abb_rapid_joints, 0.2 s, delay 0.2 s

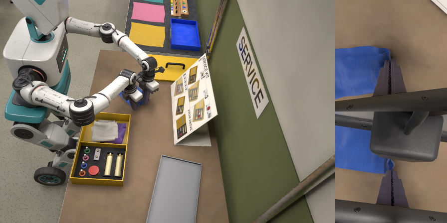R joints 104 36 -106 100 -84 71 -159, 500 -124 24, 14 12 -98, 67 -74 1, 2. L joints 95 -12 -100 37 -75 85 90, 558 -71 18, -2 -6 -100, 67 -74 4, 3. Torso joints 238. Base. Camera 494 -1046 1131, 13 63 -77, 99 -4 13
T_ROB_R: MoveAbsJ [104.3,35.9,-105.7,100.2,-84.1,71.0,-159.1], vmax, fine, tool0;
T_ROB_R: g_MoveTo 1.7;
T_ROB_L: MoveAbsJ [95.3,-12.4,-100.3,36.6,-74.6,85.3,89.8], vmax, fine, tool0;
T_ROB_L: g_MoveTo 2.6;
Set_torso [237.5];
Set_base [0.0,0.0,0.0];

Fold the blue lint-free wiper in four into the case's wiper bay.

T_ROB_R: g_MoveTo 0.3;
T_ROB_L: MoveAbsJ [94.6,-14.6,-100.5,32.1,-74.5,86.4,87.7], vmax, fine, tool0;
T_ROB_L: g_MoveTo 0.0;
